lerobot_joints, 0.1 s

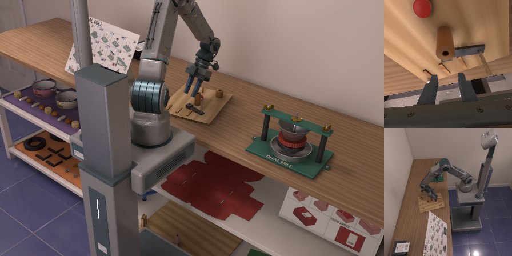R joints -27 39 -23 107 23 68 2, 439 104 88, -48 8 -87, -19 -98 1, 35. Torso joints 591. Base. Camera -876 -844 929, 69 49 -53, 60 -80 4
{"j1.pos": -27.4, "j2.pos": 38.7, "j3.pos": -22.6, "j4.pos": 107.3, "j5.pos": 23.1, "j6.pos": 67.6, "j7.pos": 2.1, "grip.pos": 32, "t1.pos": 590.7, "forward.pos": 0.0, "left.pos": 0.0, "turn_left.pos": 0.0}

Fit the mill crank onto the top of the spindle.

{"j1.pos": -26.9, "j2.pos": 40.4, "j3.pos": -21.5, "j4.pos": 106.5, "j5.pos": 22.7, "j6.pos": 67.3, "j7.pos": -0.1, "grip.pos": 32, "t1.pos": 590.8, "forward.pos": 0.0, "left.pos": 0.0, "turn_left.pos": 0.0}
